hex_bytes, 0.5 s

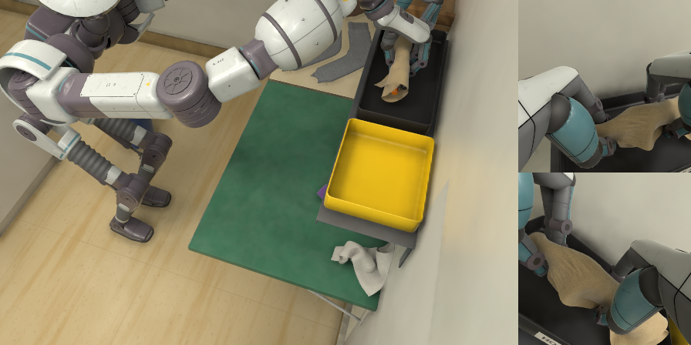R 346 743 820, 7 99 -11, 96 -10 -27, 6, tips 22 38 153, 29 65 154, 6 65 154. L 389 735 922, -13 83 -54, -92 10 38, 0, tips 20 -34 152, 30 -53 151, 7 -52 150. Base. Camera 1918, -1 83 56, 100 1 0

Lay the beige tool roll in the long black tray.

8047FA81480E8027FEFF78008008008008008008008008007F2802813800800800FFF800800800800800800800800800800800800
